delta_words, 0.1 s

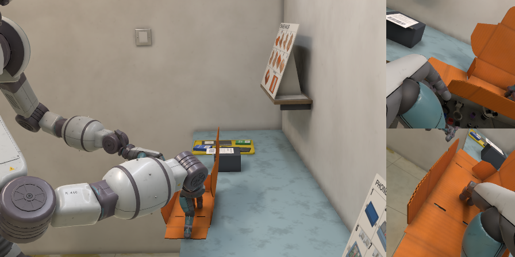R -24 631 1288, 4 100 1, 12 -1 99, 119, tips 22 -45 130, 30 159 130, 6 160 131. L -158 593 1611, 28 56 -78, -94 1 -33, 35, tips 21 -20 153, 21 -96 154, 9 -55 92. Base. Camera 1388, -1 24 97, 100 3 0

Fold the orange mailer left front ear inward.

R left 4 down 15 near 3 tipnear 4 ccw 1 tipleft 1t500501501i500500500m503488507 L right 1 down 1 tipaway 0t500500500i499499500m500500500 B500500500
